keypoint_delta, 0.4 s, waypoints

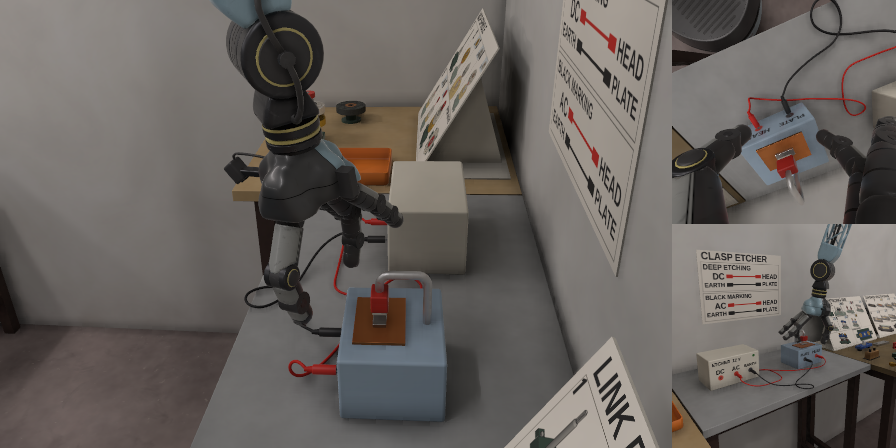R -31 414 655, 13 99 5, 52 -11 85, 88, tips 0 -57 177, 30 121 161, 0 55 178, -30 125 157. Camera 547, -2 46 89, 100 5 0

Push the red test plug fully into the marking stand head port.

R499475472472514504566478511t500481499i500504496m500519500r500500500
